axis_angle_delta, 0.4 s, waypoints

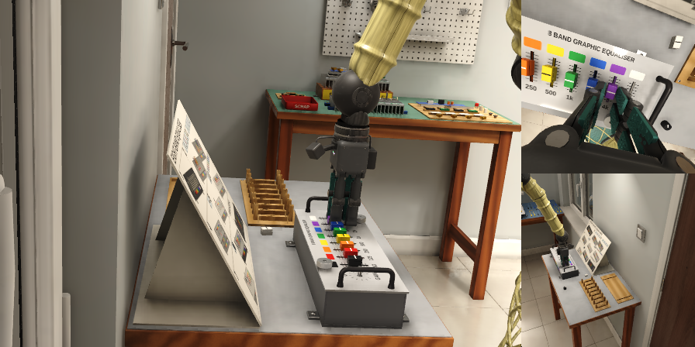R 558 -458 81, 0 0 -100, -81 -59 0, 20. Camera 1751 52 517, -83 -48 -28, -52 85 7

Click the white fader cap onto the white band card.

position: -0.2 -2.4 4.1; rotation: 0.05 0.01 1.00 1.2
